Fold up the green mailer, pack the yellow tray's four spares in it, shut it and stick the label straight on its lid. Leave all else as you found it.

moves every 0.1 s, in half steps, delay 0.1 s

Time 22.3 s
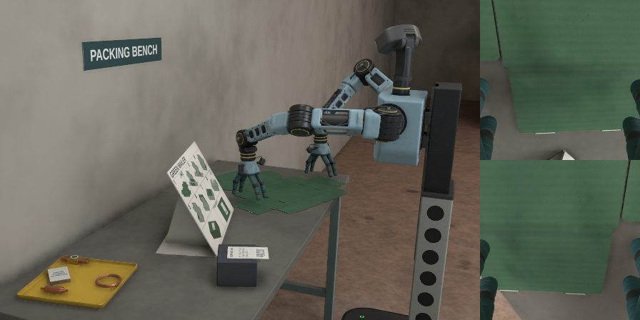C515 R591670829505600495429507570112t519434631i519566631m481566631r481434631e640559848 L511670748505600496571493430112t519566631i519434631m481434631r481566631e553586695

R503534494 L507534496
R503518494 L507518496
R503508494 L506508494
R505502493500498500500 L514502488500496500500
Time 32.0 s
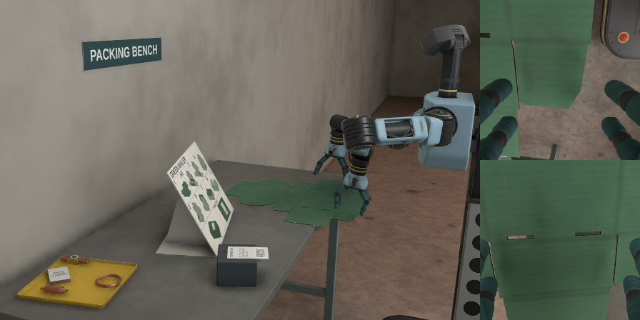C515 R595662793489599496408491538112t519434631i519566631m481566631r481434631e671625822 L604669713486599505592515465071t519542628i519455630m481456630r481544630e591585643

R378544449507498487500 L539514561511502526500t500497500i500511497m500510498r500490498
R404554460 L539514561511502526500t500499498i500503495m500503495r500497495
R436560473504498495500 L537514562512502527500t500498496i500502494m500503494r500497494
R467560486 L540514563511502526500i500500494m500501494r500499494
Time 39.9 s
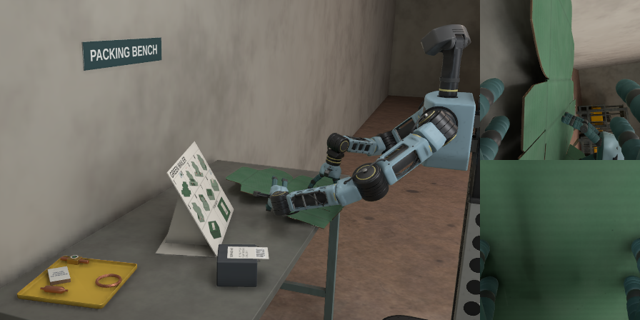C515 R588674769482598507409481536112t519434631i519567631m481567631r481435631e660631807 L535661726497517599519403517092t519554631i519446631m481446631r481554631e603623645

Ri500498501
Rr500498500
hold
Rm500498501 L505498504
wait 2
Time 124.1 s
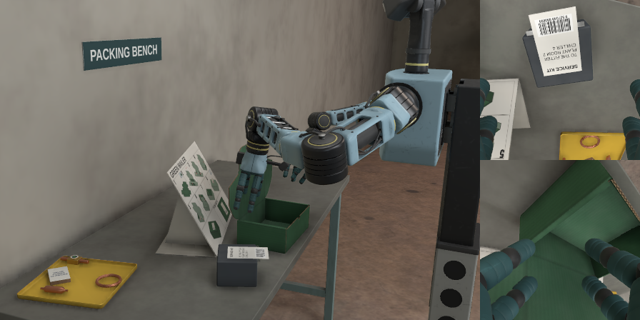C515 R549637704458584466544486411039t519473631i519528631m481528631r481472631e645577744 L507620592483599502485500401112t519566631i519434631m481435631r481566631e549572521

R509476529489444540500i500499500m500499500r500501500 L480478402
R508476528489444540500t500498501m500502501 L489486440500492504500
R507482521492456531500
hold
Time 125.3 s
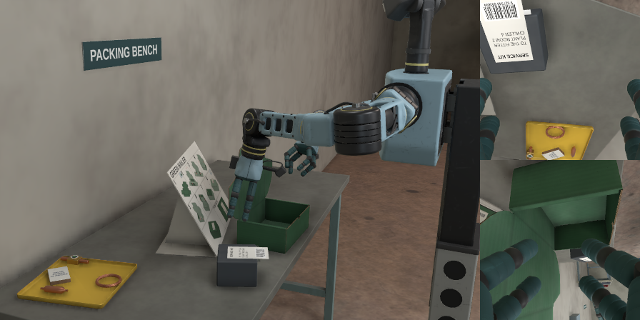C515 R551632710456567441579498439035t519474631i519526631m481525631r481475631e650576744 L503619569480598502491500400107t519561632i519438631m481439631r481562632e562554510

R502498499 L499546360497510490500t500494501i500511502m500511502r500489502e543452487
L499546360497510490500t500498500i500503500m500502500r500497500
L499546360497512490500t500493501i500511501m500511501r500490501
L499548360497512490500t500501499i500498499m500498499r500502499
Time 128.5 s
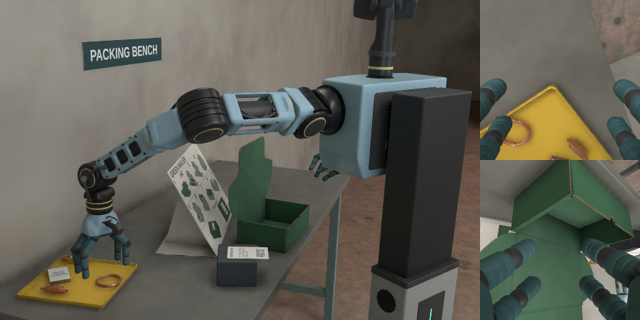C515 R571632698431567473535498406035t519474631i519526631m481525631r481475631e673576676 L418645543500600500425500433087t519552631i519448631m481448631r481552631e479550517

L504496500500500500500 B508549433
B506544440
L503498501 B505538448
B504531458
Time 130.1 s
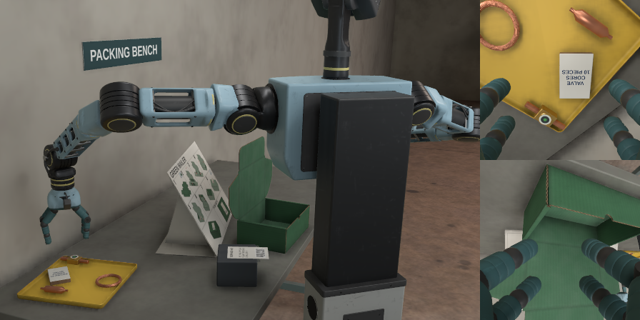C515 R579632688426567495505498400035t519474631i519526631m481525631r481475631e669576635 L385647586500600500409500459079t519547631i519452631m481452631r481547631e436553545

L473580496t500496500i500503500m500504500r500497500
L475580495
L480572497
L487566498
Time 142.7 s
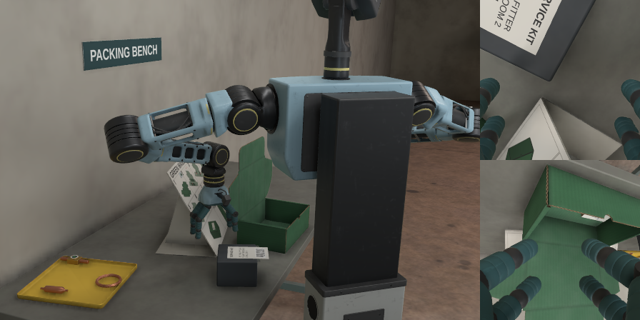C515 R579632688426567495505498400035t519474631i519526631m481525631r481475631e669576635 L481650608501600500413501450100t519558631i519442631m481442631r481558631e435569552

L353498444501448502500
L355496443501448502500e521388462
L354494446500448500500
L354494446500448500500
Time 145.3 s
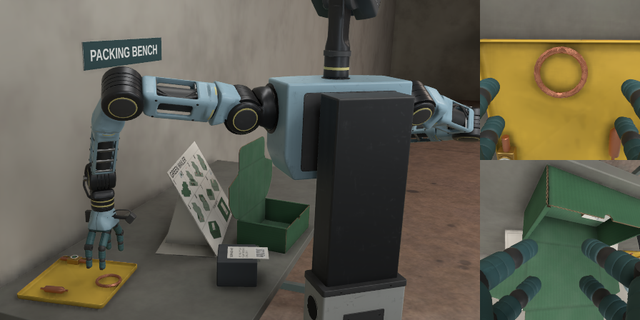C515 R579632688426567495505498400035t519474631i519526631m481525631r481475631e669576635 L412659583500600500481501402100t519558631i519442631m481442631r481558631e437544542

L508582498t500488500i500511500m500512500r500488500
L505578497t500495500i500503500m500504500r500495500
L504562498i500504500m500504500r500496500
L502544499t500498500m500504500r500496500
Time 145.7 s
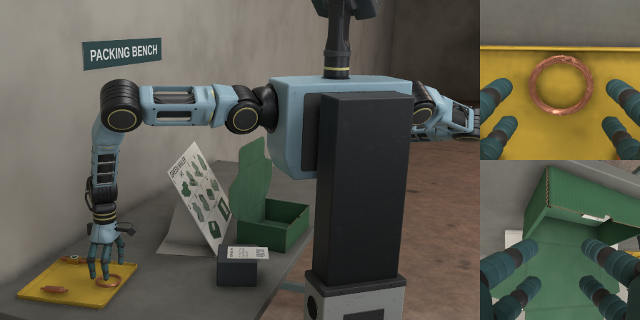C515 R579632688426567495505498400035t519474631i519526631m481525631r481475631e669576635 L413670583501600500481500402076t519545631i519453632m481454631r481546631e436552545

L502526499t500494500i500509500m500509500r500491500
Lt500498500i500501500m500502500r500498500
Lt500501500m500498500r500502500
Lt500503500
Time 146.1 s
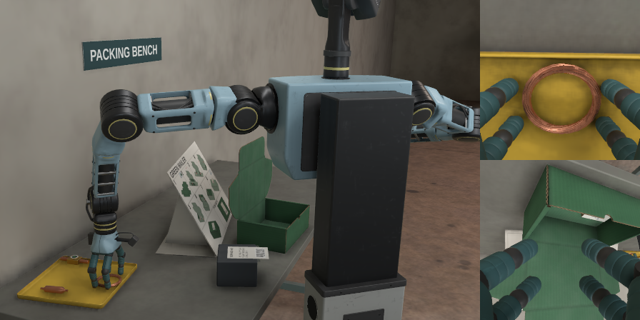C515 R579632688426567495505498400035t519474631i519526631m481525631r481475631e669576635 L413675583500600500482500402066t519541631i519458632m481459631r481540631e435557546

Lm500498500
hold
Lt500495500i500504500m500505500r500495500
Lr500495500
L501500497t500495500
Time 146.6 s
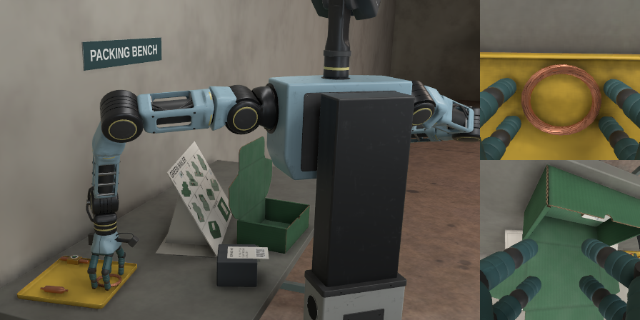C515 R579632688426567495505498400035t519474631i519526631m481525631r481475631e669576635 L413676583500600500482500402070t519543631i519456632m481457631r481543631e435557546

Lt500495500i500504500m500505500r500495500
Lt500495500i500504500m500505500r500495500
Lt500499500m500505500r500495500
Lt500501500i500500499m500499500r500495500
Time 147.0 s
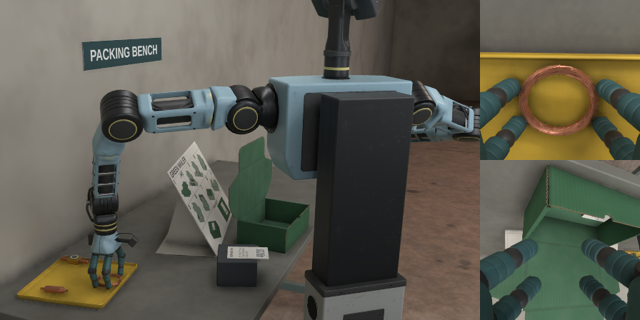C515 R579632688426567495505498400035t519474631i519526631m481525631r481475631e669576635 L413676583500600500482500402061t519537631i519460632m481462631r481537631e435557546

L501500497500502500500t500499500i500501500m500501500r500499500
Lt500494499i500506499m500507499r500494499
Lt500491499i500512499m500513498r500488498
Lt500491499i500515499m500516498r500486498
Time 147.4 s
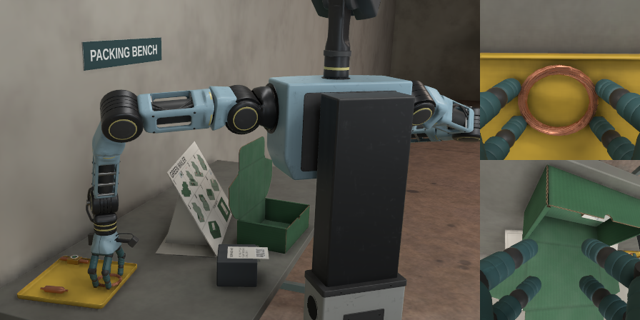C515 R579632688426567495505498400035t519474631i519526631m481525631r481475631e669576635 L413676582500600500481500402059t519536631i519460631m481462631r481535631e435557546

L502496499i500514499
L502482499
L502462499m500514499
L502432499
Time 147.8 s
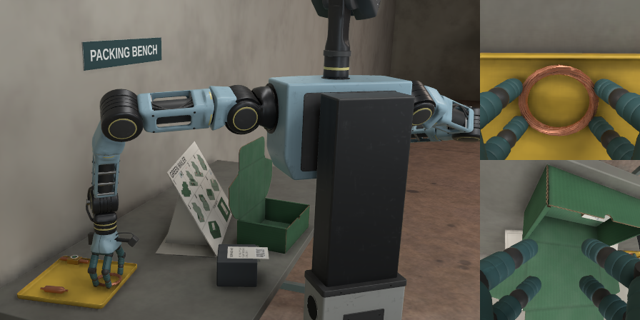C515 R579632688426567495505498400035t519474631i519526631m481525631r481475631e669576635 L413674582500600500481500402058t519536631i519462631m481463631r481534631e435557546

L502404499
L502384499
L502380499
L502410499
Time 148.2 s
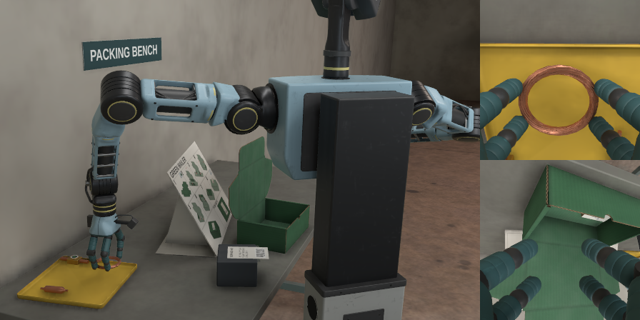C515 R579632688426567495505498400035t519474631i519526631m481525631r481475631e669576635 L413660582500600500481500402058t519536631i519462631m481463631r481534631e437546543

L502448499
hold
hold
hold
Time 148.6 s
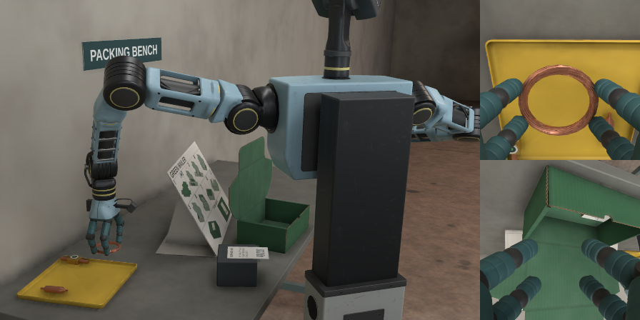C515 R579632688426567495505498400035t519474631i519526631m481525631r481475631e669576635 L413651583500600500481500402058t519536631i519462631m481463631r481534631e439538541

hold
L543498513500514500500
L585498532500530500500
L619498546502542499500
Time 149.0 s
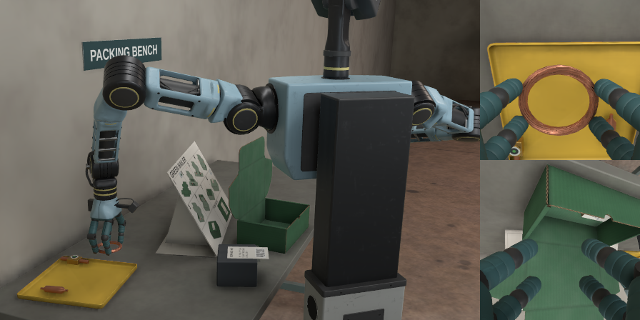C515 R579632688426567495505498400035t519474631i519526631m481525631r481475631e669576635 L416651584500600500478500403058t519536631i519462631m481463631r481534631e439538541

L632498553502546499500
L637498554502548499500
L635496555500548500500
L635496555502550499500
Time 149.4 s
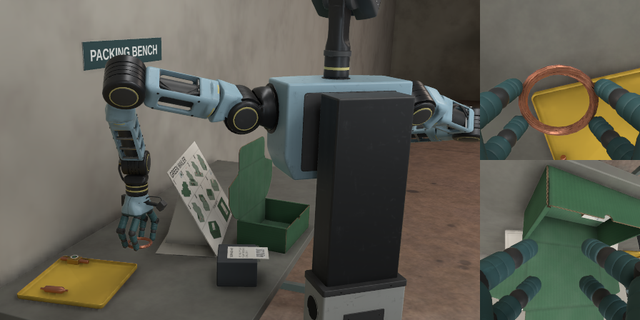C515 R579632688426567495505498400035t519474631i519526631m481525631r481475631e669576635 L436651592500600500454500411058t519536631i519462631m481463631r481534631e439537542

L635494555502550499500
L635492555502550499500
L635490555502548499500
L634490556502548499500
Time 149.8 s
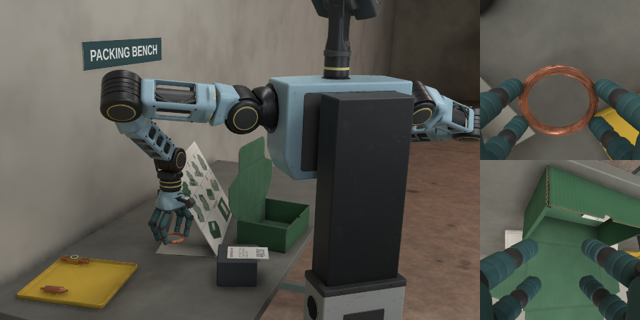C515 R579632688426567495505498400035t519474631i519526631m481525631r481475631e669576635 L457650601500600500431500427058t519536631i519462631m481463631r481534631e436546545

L634490556502548499500
L634488556502548499500
L634486556500548500500e520650573
L634484556500548500500
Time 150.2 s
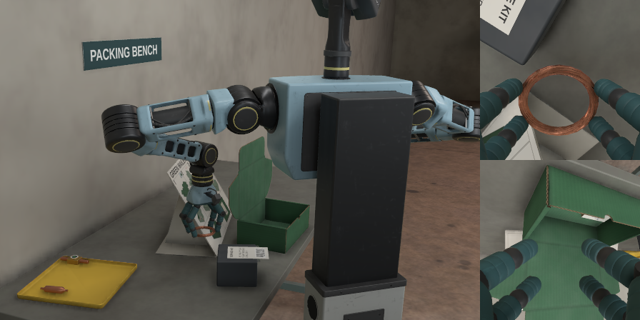C515 R579632688426567495505498400035t519474631i519526631m481525631r481475631e669576635 L478649610500600500415500448058t519536631i519462631m481463631r481534631e435565551

L635484558500550500500
L633484559502550499500
L630484562502552499500
L627482569502554499500
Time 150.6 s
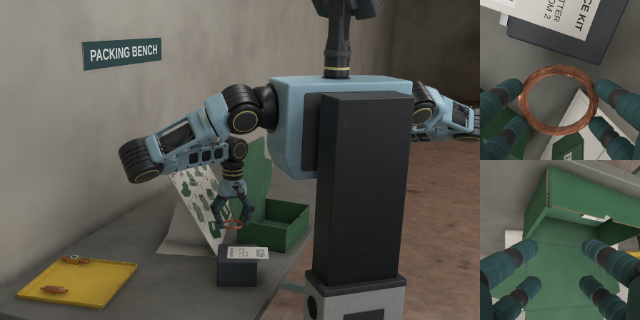C515 R579632688426567495505498400035t519474631i519526631m481525631r481475631e669576635 L499647620500600500404500472058t519536631i519462631m481463631r481534631e441588566

L622484578502556499500
L615486589502558499500
L601488601502558499500
L578492613502560499500
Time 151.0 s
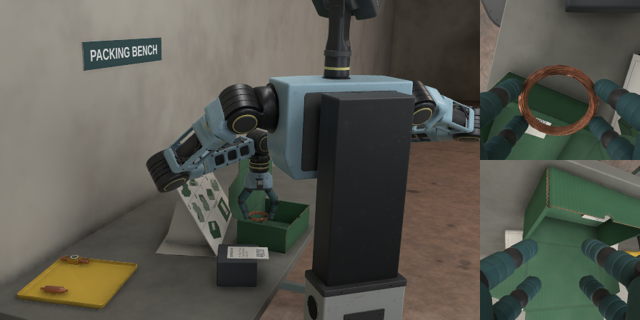C515 R579632688426567495505498400035t519474631i519526631m481525631r481475631e669575635 L518645633500600500400500503058t519536631i519462631m481463631r481534631e455600586

L553500621502558499500
L527522615502550499500
L507548596502538499500
L497578563504524498500
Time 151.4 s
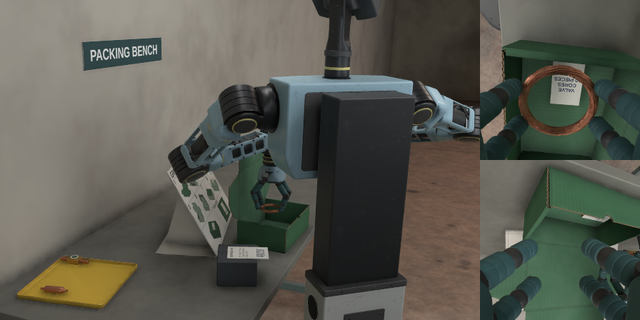C515 R579632688426567495505498400035t519474631i519526631m481525631r481475631e669575635 L527646651500600499405500533058t519536631i519462631m481463631r481534631e467599603

L494598532
L494610510
L494612501
L496594497
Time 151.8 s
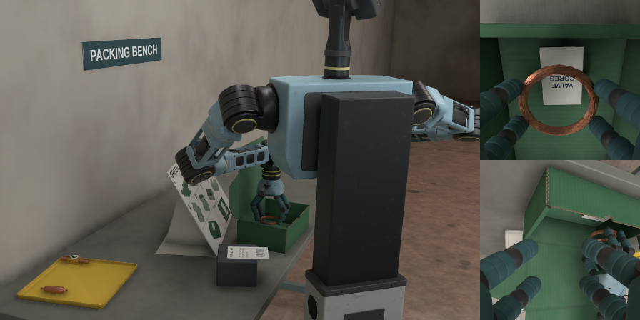C515 R579632688426567495505498400035t519474631i519526631m481525631r481475631e669575635 L527661658500600500408500540058t519536631i519462631m481463631r481534631e471600605

L496570497
L495542496
hold
hold
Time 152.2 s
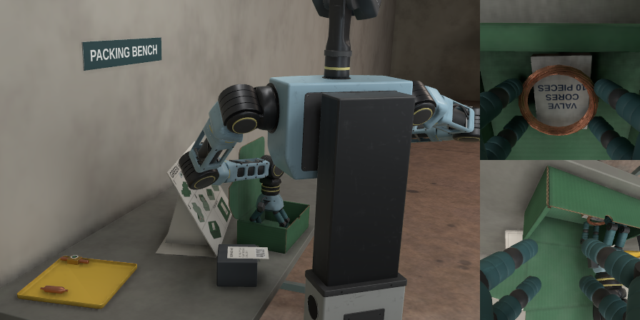C515 R579632688426567495505498400035t519474631i519526631m481525631r481475631e669575635 L526672658500600500408500540058t519536631i519462631m481463631r481534631e474604603

hold
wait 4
L496498497
hold
hold
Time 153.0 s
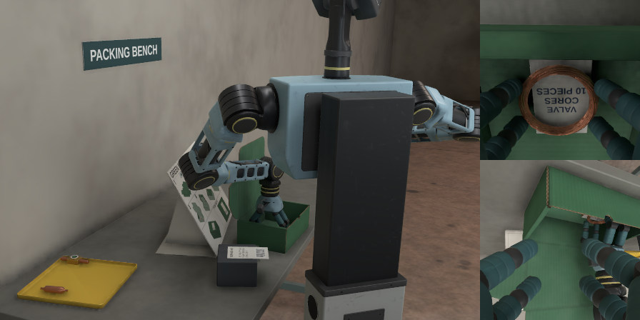C515 R579632688426567495505498400035t519474631i519526631m481525631r481475631e669575635 L526672657500600501408500540058t519536631i519462631m481463631r481534631e473604603

L498500496
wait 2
Lt500496499i500506499m500507499r500493499
Lt500501500i500501500m500501500r500501500
Lt500502500i500498500m500498500r500502500
Lt500504500i500496500m500496500r500504500
Lt500510500i500490500m500490500r500511500
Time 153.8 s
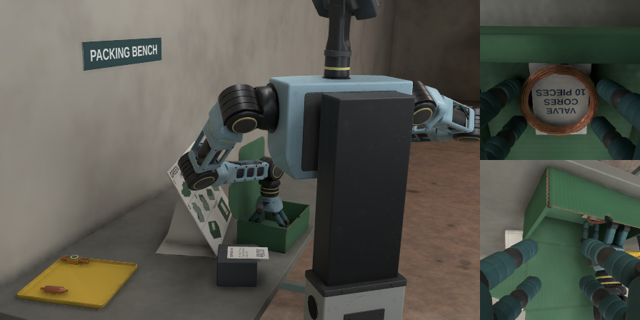C515 R579632688426567495505498400035t519474631i519526631m481525631r481475631e669575635 L526672657500600501408500540062t519538631i519460631m481462631r481536631e473604603

Lr500511500
Lt500506500i500496500m500495500r500507500
Lt500501500
Li500501500
Li500501500
L499472498
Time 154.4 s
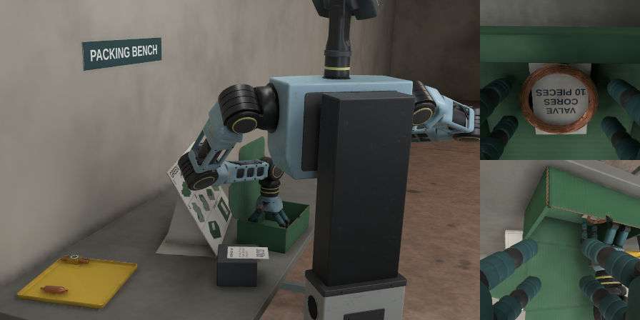C515 R579632688426567495505498400035t519474631i519526631m481525631r481475631e669575635 L526672657500600501408500540078t519547631i519453631m481454631r481546631e473604603

L499428498
L498384496
L498360496
L499366476498494501500
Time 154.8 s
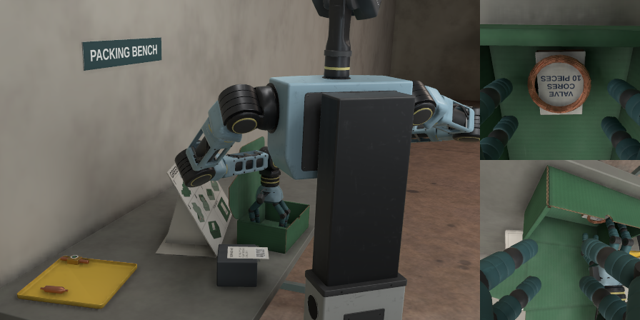C515 R579632688426567495505498400035t519474631i519526631m481525631r481475631e669575635 L526661657500600501408500540077t519547631i519453631m481454631r481546631e471602603

L499394442498484501500
L494436404498474501500
L482476376498462501500
L462502364498456501500
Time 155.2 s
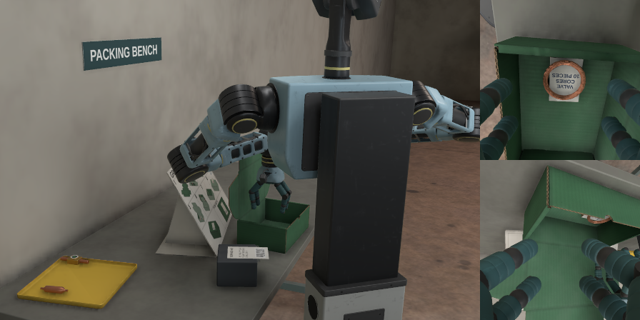C515 R579632688426567495505498400035t519474631i519526631m481525631r481475631e669575635 L526645648500600501405500531077t519547631i519453631m481454631r481546631e466599602

L439514363498452501500
L417518372497450499500
L398516384497450499500
L383514399497450499500
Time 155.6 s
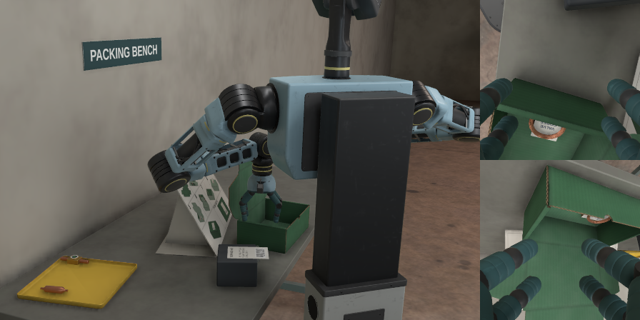C515 R579632688426567495505498400035t519474631i519526631m481525631r481475631e669575635 L516647628500600501400500506077t519546631i519453631m481454631r481546631e455600586

L372512412498452501500
L365510424498454501500
L359506434498456501500
L355504443498458501500
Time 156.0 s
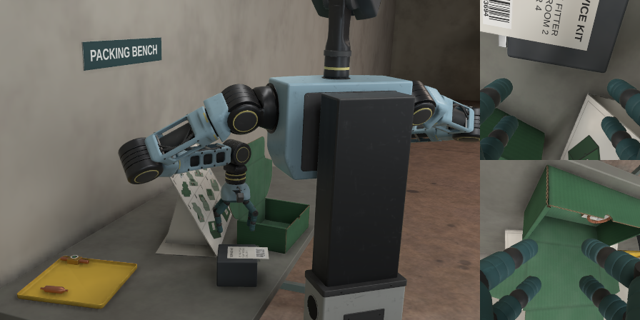C515 R579632688426567495505498400035t519474631i519526631m481525631r481475631e669576635 L496649614501600500402501479077t519546631i519453631m481454631r481546631e441588565

L352502451500458500500
L350502459501458502500
L347500468501456502500
L346498475499456503500
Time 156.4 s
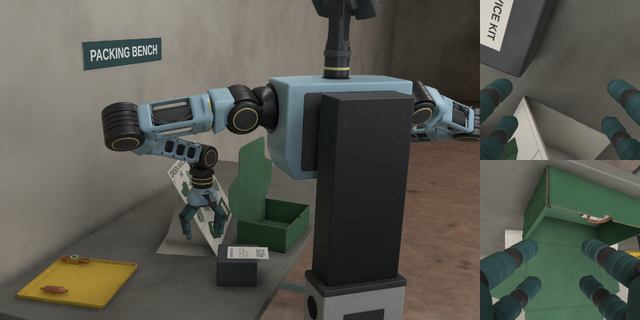C515 R579632688426567495505498400035t519474631i519526631m481525631r481475631e669576635 L473650607501600500409501457077t519546631i519453631m481454631r481546631e435564551

L346496482501456502500
L345496489501456502500
L345496494501456502500
L346494500500456500500
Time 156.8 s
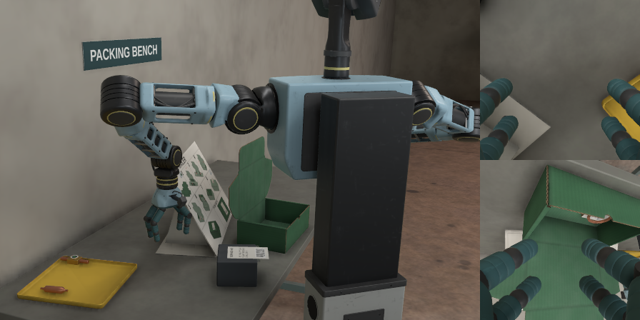C515 R579632688426567495505498400035t519474631i519526631m481525631r481475631e669576635 L449650604501600500422501437077t519546631i519453631m481454631r481546631e436549545

L346494504500458500500
L347492511501458502500
L346492513501458502500
L348492517499458503500
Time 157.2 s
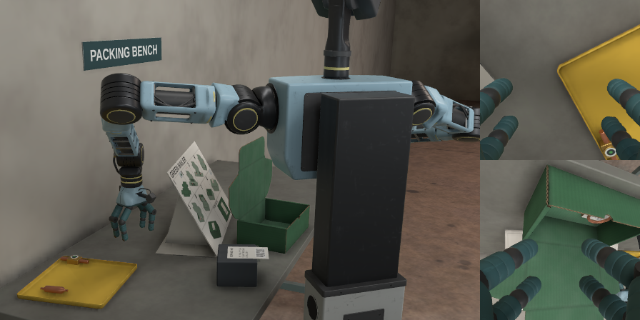C515 R579632688426567495505498400035t519474631i519526631m481525631r481475631e669576635 L424649605501600500439501421077t519546631i519453631m481454631r481546631e436547545

L348492517499458503500
L348496517499458503500
L348500517501458502500
L365524515501462502500
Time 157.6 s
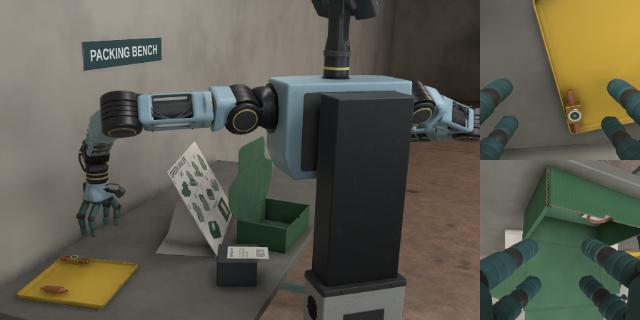C515 R579632688426567495505498400035t519474631i519526631m481525631r481475631e669575635 L399648608500600500459500409077t519546631i519453631m481454631r481546631e435557549

L391562512500468500500e511606594
L429576506498478501500e515590592
L463558503
L488530502
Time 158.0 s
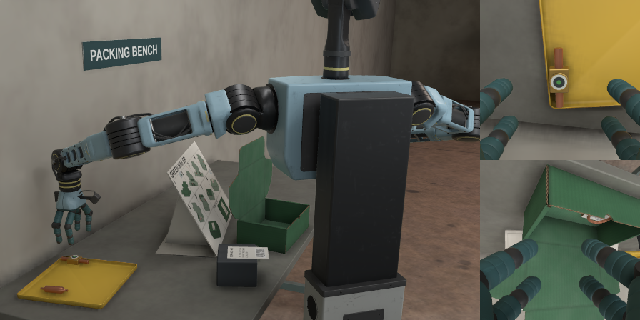C515 R579632688426567495505498400035t519474631i519526631m481525631r481475631e669576635 L382656610502600501475501403077t519546631i519453631m481454631r481546631e435573561

hold
hold
hold
hold
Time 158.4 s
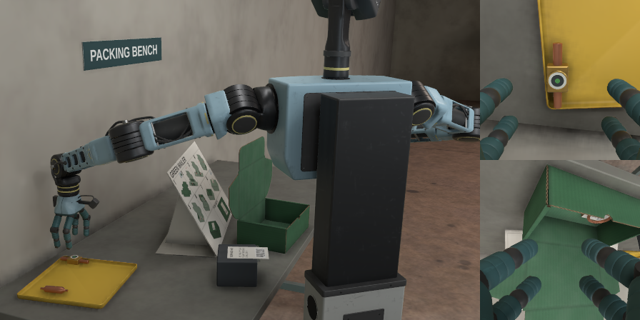C515 R579632688426567495505498400035t519474631i519526631m481525631r481475631e669575635 L381659610500600500476500403077t519546631i519453631m481454631r481546631e436576565

L509516500t500488500i500512500m500511500r500488500
L517530498501498502500
L519542497t500488500i500512500m500511500r500489500
L518546495t500495500i500506500m500510500r500495500
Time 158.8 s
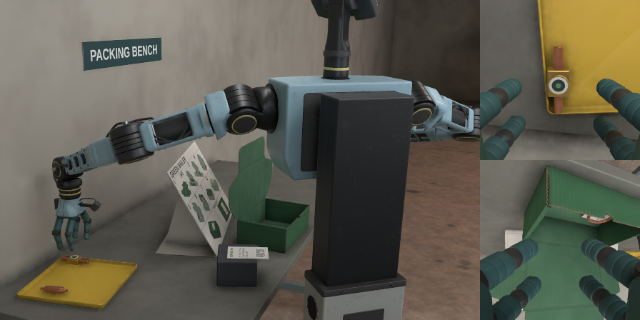C515 R579632688426567495505498400035t519474631i519526631m481525631r481475631e669576635 L382662610500600500476500403058t519536631i519462631m481462632r481537631e436577565

L512546496500500500500t500495500i500505500m500505500r500495500
L507544496t500499500i500501500m500501500r500499500
L503536496t500496500i500506499m500505499r500494499
L503530496t500498500i500503500m500502500r500497500
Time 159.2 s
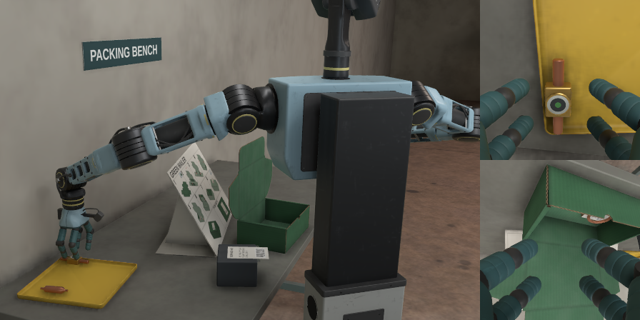C515 R579632688426567495505498400035t519474631i519526631m481525631r481475631e669576635 L383669610500600500477500403048t519531631i519467631m481468632r481533631e438580567

L503520496t500496499i500505499m500506498r500495499
L501510493t499500500i500501500m500500499r500499500
L501502486t500501500m500499500
L500500478
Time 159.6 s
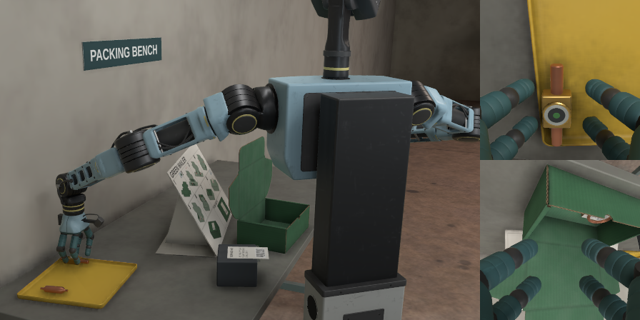C515 R579632688426567495505498400035t519474631i519526631m481525631r481475631e669576635 L383673609500600500477500403041t519529631i519471631m481472630r481529631e439583569

L498498471
L499498469
L499500473
L501504484
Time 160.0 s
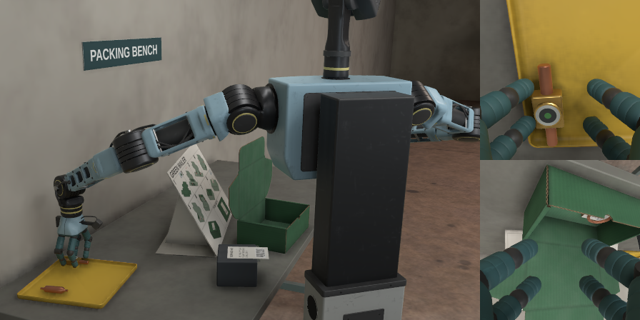C515 R579632688426567495505498400035t519474631i519526631m481525631r481475631e669576635 L383673605500600500477500403043t519530631i519471631m481470631r481529631e439582566

L501510493
L499516498
hold
hold
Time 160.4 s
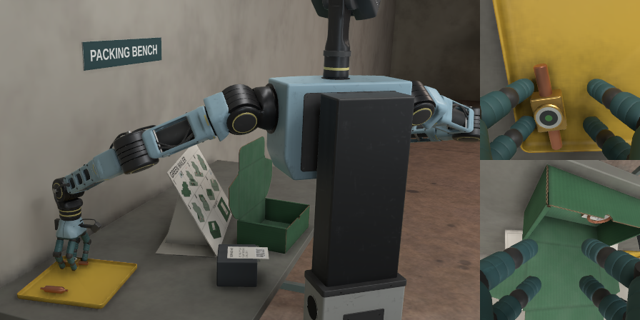C515 R579632688426567495505498400035t519474631i519526631m481525631r481475631e669576635 L383675604500600500477500403043t519530631i519471631m481470631r481529631e439583566

hold
L502500499
hold
hold
hold
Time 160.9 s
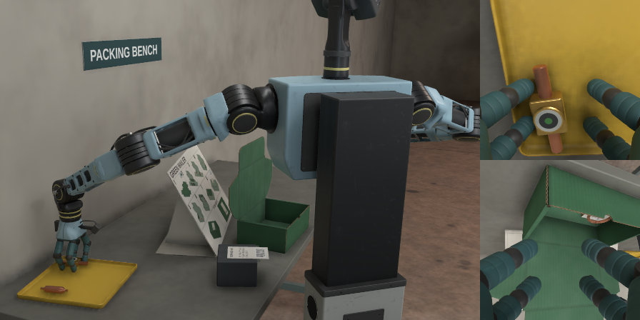C515 R579632688426567495505498400035t519474631i519526631m481525631r481475631e669576635 L383675604500600500477500403043t519530631i519471631m481470631r481529631e439584567

hold
hold
L504498498
L506496499
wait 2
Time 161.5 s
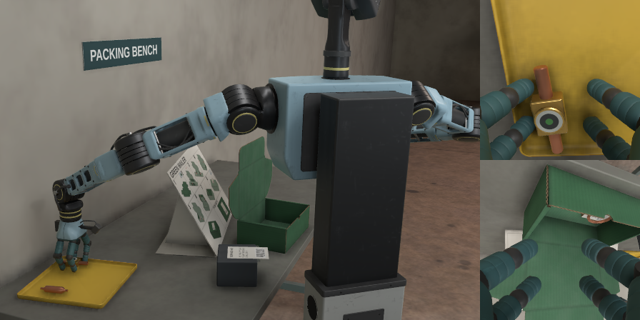C515 R579632688426567495505498400035t519474631i519526631m481525631r481475631e669576635 L383675604500600500477500403043t519530631i519471631m481470631r481529631e439584567

hold
hold
L498498496t500495500i500504500m500505500r500495500
hold
L498500496i500505500m500505500r500495500
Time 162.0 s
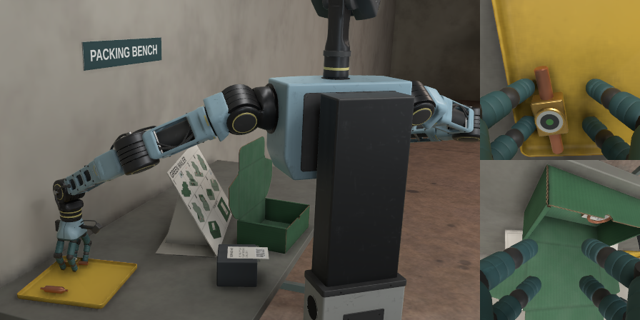C515 R579632688426567495505498400035t519474631i519526631m481525631r481475631e669576635 L383675604500600500477500403039t519527631i519472631m481472631r481527631e439583566

Lt500496500i500504500m500505500r500495500
Lt500496500i500504500m500505500r500495500
L502498499t500496500i500504500m500505500r500496500
Lt500496500i500504500m500505500r500496500
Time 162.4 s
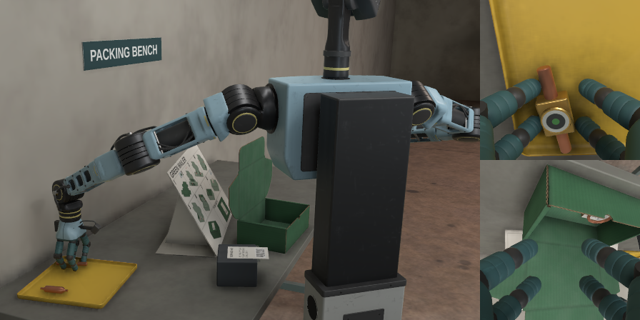C515 R579632688426567495505498400035t519474631i519526631m481525631r481475631e669576635 L383675604500600500477500403029t519522631i519477631m481478631r481521631e439584567

Lt500496500i500504500m500500499r500501500
Lt500496500i500504500m500499500r500501500
Lt500496500i500504500
Lt500496500i500504500r500499500
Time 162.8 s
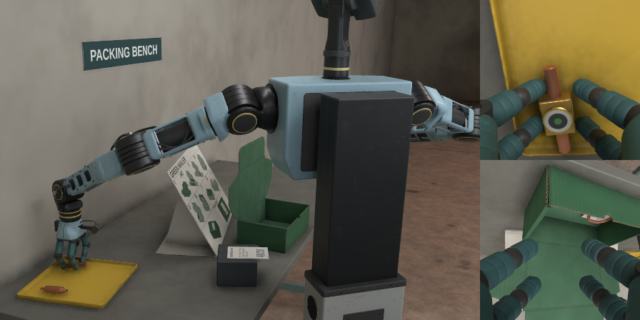C515 R579632688426567495505498400035t519474631i519526631m481525631r481475631e669576635 L383675604500600500477500403020t519517631i519481631m481478631r481522631e439584567

Lt500496500i500499500
Lt500496500
Lt500496500
Lt500496500
